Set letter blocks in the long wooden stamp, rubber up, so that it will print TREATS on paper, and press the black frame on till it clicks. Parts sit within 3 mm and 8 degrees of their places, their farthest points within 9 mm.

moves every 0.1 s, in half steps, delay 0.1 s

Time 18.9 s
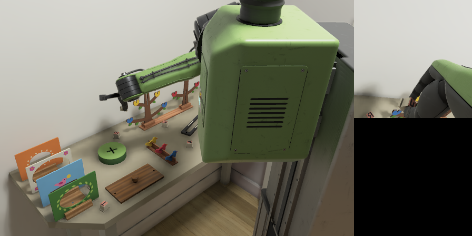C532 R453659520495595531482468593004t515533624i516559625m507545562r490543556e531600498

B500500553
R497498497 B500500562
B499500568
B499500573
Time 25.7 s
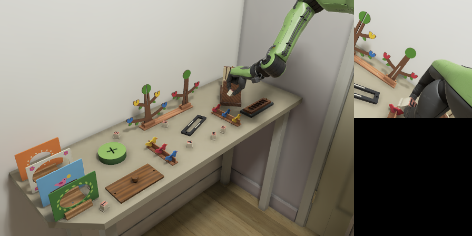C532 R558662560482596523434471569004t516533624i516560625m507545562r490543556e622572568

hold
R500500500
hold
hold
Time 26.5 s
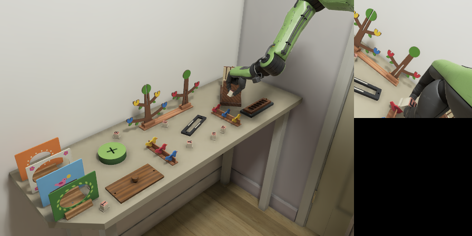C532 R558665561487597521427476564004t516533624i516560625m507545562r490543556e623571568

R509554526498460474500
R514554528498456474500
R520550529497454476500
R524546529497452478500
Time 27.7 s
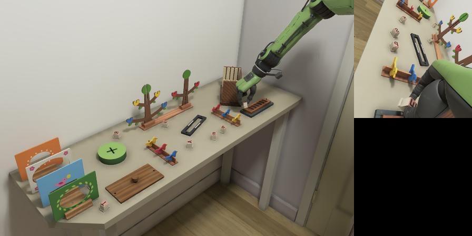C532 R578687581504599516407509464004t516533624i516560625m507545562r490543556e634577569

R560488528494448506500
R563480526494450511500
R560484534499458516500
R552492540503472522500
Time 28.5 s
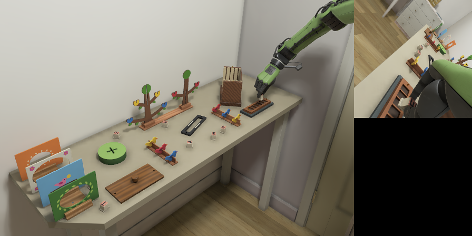C532 R597686595477596514431494428004t516533624i516560625m507545562r490543556e645587566

R498500499502500501500
hold
hold
R500514500506504502500
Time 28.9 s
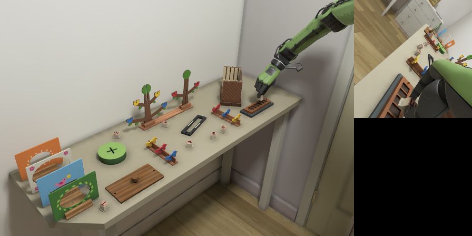C532 R597686595477596515431495427004t516533624i516560625m507545562r490543556e646588565

R502526501510506501500
R503528499510506503500
R501522498509502505500
R501516498507502504500
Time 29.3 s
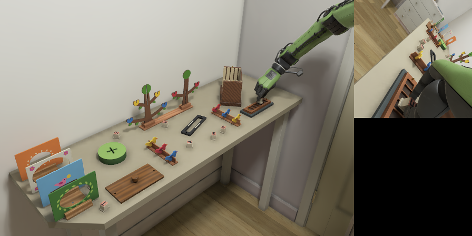C532 R597691595476595521429497430004t516533624i516560625m507545562r490543556e647590564

R501510498
R501508498504500501500
R501508498504500501500
hold
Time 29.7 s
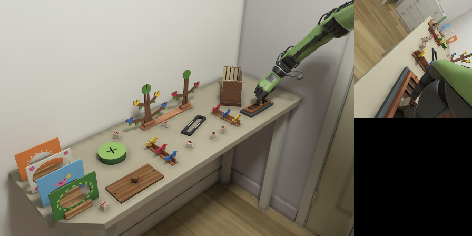C532 R597693595474593524429499430004t516533624i516560625m507545562r490543556e648593563

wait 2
R500500500t500507498i501493498
Rt500501500i500499500
Rt500499500i500502500
Rt500497500i500503500
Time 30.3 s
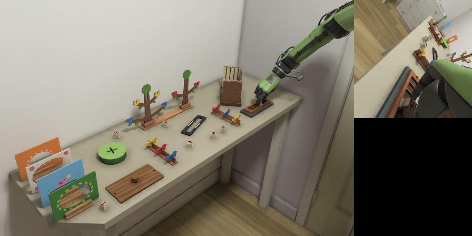C532 R597694595474593525429499430006t515532624i515560626m507545562r490543556e648593563

Rt500496500i500504500
Rt500494500i499506500m500500502r500499502
Rt500496500m500497504r500499505
Rm500500506r500499506
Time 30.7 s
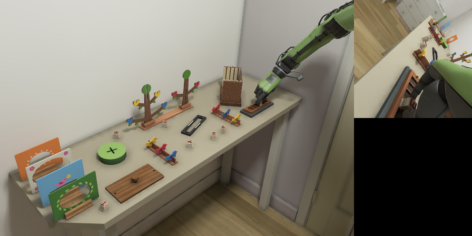C532 R597694595474593525429499430013t515527624i515566626m507545563r490542557e648593563

Ri500501500m500498506r500499505
Rm499500507r500499505
R500494500r500499504
R500486500496496499500m500501504r500499503
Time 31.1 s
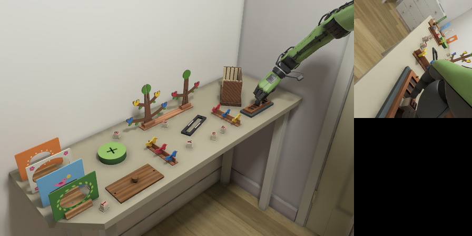C532 R597694595474593525429499430014t515526624i515568626m506543571r490541564e648593563

R500478500493494496500
R499472502491494495500
R496460501489492494500t500498500i500502499
R490448497484492491500
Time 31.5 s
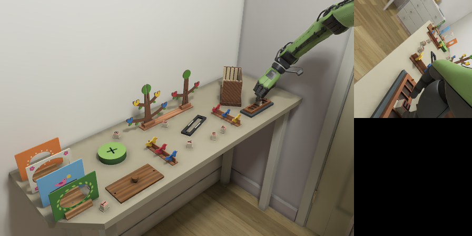C532 R597689595476595519432497427015t515526624i515568626m507543574r490540566e647590565

R474462481484500484500i500502500
R449494454492514480500
R427520433499524483500
R412526426506528494500
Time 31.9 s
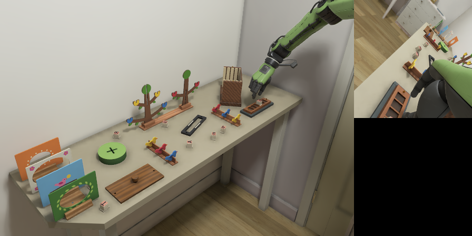C532 R590684589488599511428499430018t515524624i515570625m507544574r490540566e641582568

R404518425510530503500
R400506424510530507500
R402494425511530512500
R406482426510530514500
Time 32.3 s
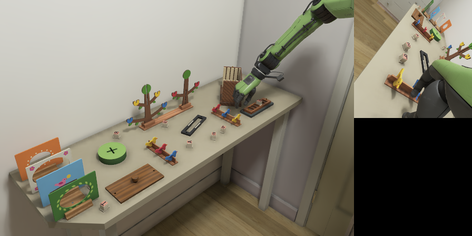C532 R570687572490597520415502448018t515524624i515570626m507544574r490540566e636581568

R408472435512534516500
R406466447512538521500
R407472457514542523500
R406488466512546521500
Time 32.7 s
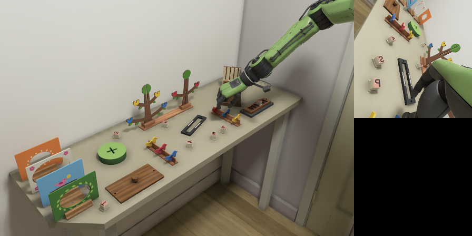C532 R549681560484593532404493472018t515524624i515570626m507544574r490540566e634586565

R409510456509542511500
R414534435502532501500
R422542414496522492500
R434534399494512487500
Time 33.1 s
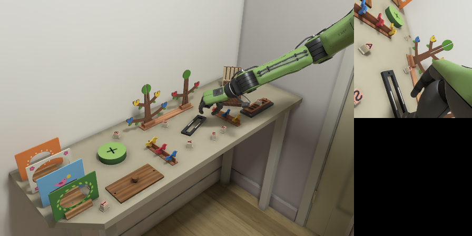C532 R532684548489591539401488499018t515524624i515570626m507544574r490540566e630613548

R445522396492502487500
R454514401491498489500
R464508417492496491500
R474502437494496494500
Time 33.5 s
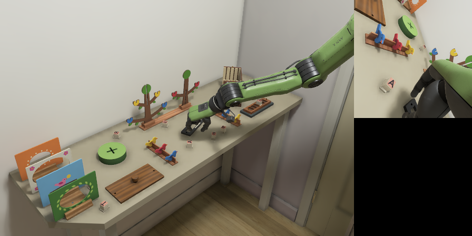C532 R520689526498594534400497501018t515524624i515570626m507544574r490540566e617626526

R486500460
R495500484
R499500496
hold
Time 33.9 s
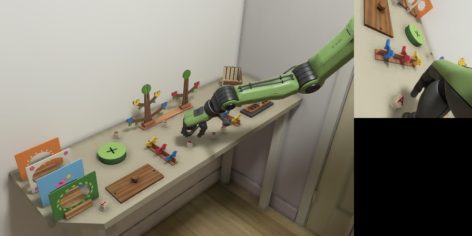C532 R518689519500595532400500500018t515524624i515570626m507544574r490540566e613627519

hold
R500500500500500500500
R500502500
R492510499
R484520497498500499500
R485528495498498499500
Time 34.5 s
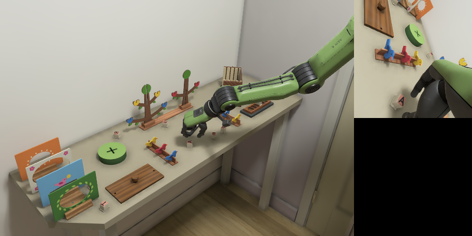C532 R517690519500595532400500500018t515524624i515570626m507544574r490540566e612627518

R489530496498498499500
R494526498
R498520499498500499500
hold
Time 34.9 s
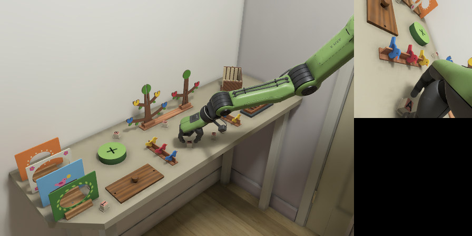C532 R514696519500595530400500499018t515524624i515570626m507544574r490540566e608627514

R500502500
hold
Rt500504500i500495500
hold
Rt500504500i500494500
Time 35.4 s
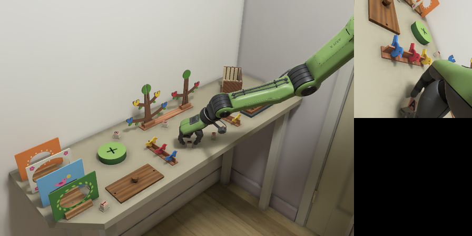C532 R514697519500595530400501499017t515524624i515570626m507544574r490540566e608627513

R500500500t500504500i500494500
Ri500494500
Rt500503500i501494500
Rt499499500i500498499
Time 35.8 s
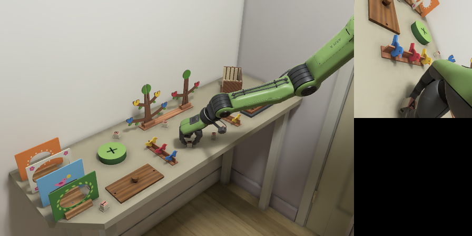C532 R515698519500595530400501499009t515529624i515563626m507544574r490540566e608627513

Rt500505499i501494498
Rt501511497i502489496m500500497r500500497
Rt502515496i502487496
Rm500500497r500500497
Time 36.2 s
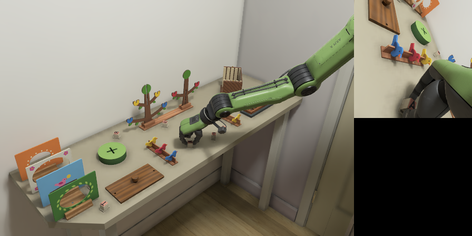C532 R514698519500595530400501499008t515529624i516560625m507544573r490540565e608627513

Rt502514496i502487496m500500497r500500497
Rm500500497
Rm500500497r500500497
Rt501514496m500500497r500501497
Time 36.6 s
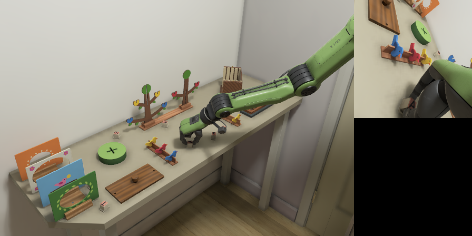C532 R514698519500595530400501499007t515530624i516560625m507544569r490540561e608627513

R500496500
R500490500m500500497r500501497
R500482500
R500476500502500501500t502514496m500500497r500501498
